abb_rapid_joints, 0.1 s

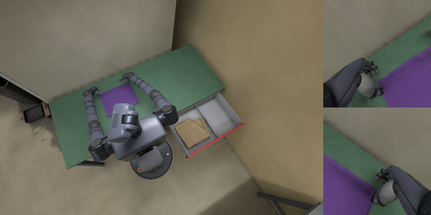R joints 50 7 -38 45 27 -49 21, 723 -110 872, -2 12 -99, 100 7 -1, 45, tips 15 17 124, 21 76 126, 4 77 126, -13 77 122, -28 79 109. L joints 45 9 -18 47 28 -53 2, 721 184 873, -3 -17 -98, -100 9 1, 45, tips 15 -17 124, 21 -77 125, 4 -77 125, -13 -77 122, -28 -79 109. Torso joints 804. Base. Camera -177 -26 2183, 33 -19 -92, -47 -88 1
T_ROB_R: MoveAbsJ [49.5,7.1,-38.4,45.1,26.6,-49.3,21.1], vmax, fine, tool0;
T_ROB_R: g_MoveTo 44.7;
T_ROB_R: Set_thumb [14.8,16.8,124.4];
T_ROB_R: Set_index [20.9,76.4,125.7];
T_ROB_R: Set_middle [3.7,76.6,125.5];
T_ROB_R: Set_ring [-12.6,77.2,121.7];
T_ROB_R: Set_little [-27.9,79.0,109.4];
T_ROB_L: MoveAbsJ [45.0,9.1,-18.1,46.8,28.0,-52.6,2.0], vmax, fine, tool0;
T_ROB_L: g_MoveTo 44.6;
T_ROB_L: Set_thumb [14.6,-17.1,124.5];
T_ROB_L: Set_index [20.8,-76.7,125.4];
T_ROB_L: Set_middle [3.7,-76.7,125.1];
T_ROB_L: Set_ring [-12.5,-77.2,121.6];
T_ROB_L: Set_little [-27.8,-79.3,109.2];
Set_torso [803.6];
Set_base [0.0,0.0,0.0];

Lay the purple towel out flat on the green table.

T_ROB_R: MoveAbsJ [48.5,8.1,-38.4,48.3,25.8,-50.0,22.3], vmax, fine, tool0;
T_ROB_R: g_MoveTo 46.0;
T_ROB_R: Set_thumb [14.9,16.0,124.4];
T_ROB_R: Set_index [20.8,76.7,125.7];
T_ROB_R: Set_middle [3.7,76.9,125.5];
T_ROB_R: Set_ring [-12.6,77.4,121.7];
T_ROB_R: Set_little [-27.9,79.2,109.4];
T_ROB_L: MoveAbsJ [43.8,9.6,-18.1,49.8,27.4,-53.2,2.8], vmax, fine, tool0;
T_ROB_L: g_MoveTo 45.6;
T_ROB_L: Set_thumb [14.8,-16.8,124.5];
T_ROB_L: Set_index [20.8,-77.2,125.4];
T_ROB_L: Set_middle [3.7,-77.2,125.0];
T_ROB_L: Set_ring [-12.5,-77.7,121.6];
T_ROB_L: Set_little [-27.8,-79.2,109.5];
Set_base [-0.1,0.0,0.0];
